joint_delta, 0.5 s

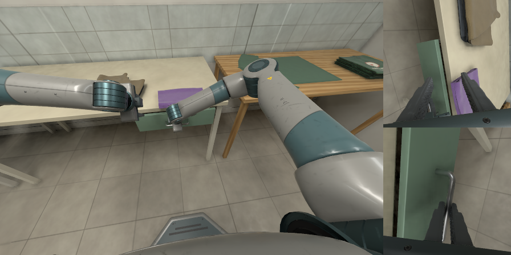R joints 92 11 -119 98 52 -64 13, 690 0 715, 53 0 -85, -85 -1 -53, 12. L joints 105 40 -106 132 49 -82 9, 628 161 923, 70 0 -71, 71 0 70, 60. Torso joints 582. Base. Head -8 48. Camera 134 -10 1305, 66 -9 -75, -14 -99 0

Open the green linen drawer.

R500504502531491482524489 B500500500
